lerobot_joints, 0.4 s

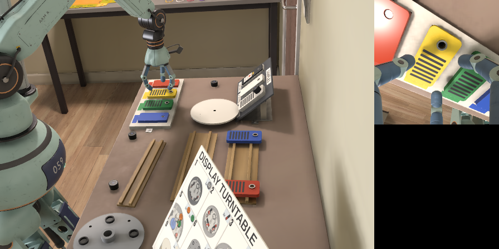R joints -55 50 86 -6 41 150, 318 474 66, -1 0 -100, -1 -100 0, 67, tips 0 -41 147, 36 21 147, -36 21 147. Torso joints 309. Base. Camera 658 -982 803, -15 84 -53, 99 12 -10
{"j1.pos": -54.7, "j2.pos": 49.8, "j3.pos": 85.9, "j4.pos": -6.1, "j5.pos": 41.5, "j6.pos": 150.0, "grip.pos": 47, "thumb_x.pos": 0.0, "thumb_y.pos": -41.3, "thumb_z.pos": 146.9, "index_x.pos": 35.7, "index_y.pos": 20.7, "index_z.pos": 146.9, "middle_x.pos": -35.8, "middle_y.pos": 20.7, "middle_z.pos": 147.0, "t1.pos": 308.6, "forward.pos": 0.0, "left.pos": 0.0, "turn_left.pos": 0.0}

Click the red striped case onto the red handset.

{"j1.pos": -47.8, "j2.pos": 43.5, "j3.pos": 93.1, "j4.pos": -5.6, "j5.pos": 40.0, "j6.pos": 142.8, "grip.pos": 65, "thumb_x.pos": 0.0, "thumb_y.pos": -54.9, "thumb_z.pos": 146.9, "index_x.pos": 47.1, "index_y.pos": 27.3, "index_z.pos": 146.9, "middle_x.pos": -47.2, "middle_y.pos": 27.3, "middle_z.pos": 147.0, "t1.pos": 308.7, "forward.pos": 0.0, "left.pos": 0.0, "turn_left.pos": 0.0}
